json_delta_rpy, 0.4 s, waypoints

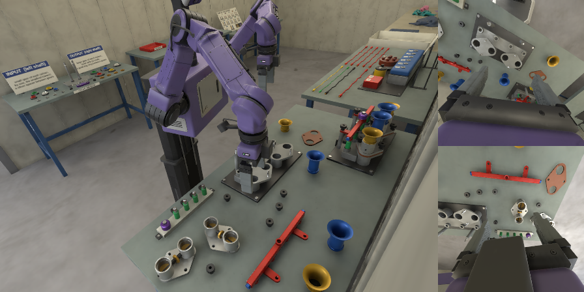R 457 -375 314, 0 0 -100, 2 -100 0, 94. L 356 53 386, 0 0 -100, -2 100 0, 94. Base. Camera 634 -841 781, -41 70 -59, 89 44 -10

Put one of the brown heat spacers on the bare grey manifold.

{"right": {"position": {"x": 7.9, "y": -84.3, "z": -81.1}, "rotation": {"roll": 0.2, "pitch": 0.1, "yaw": 24.9}, "grip": 0.85}, "left": {"position": {"x": 34.4, "y": 60.4, "z": -93.6}, "rotation": {"roll": 0.0, "pitch": 0.0, "yaw": 34.5}}}
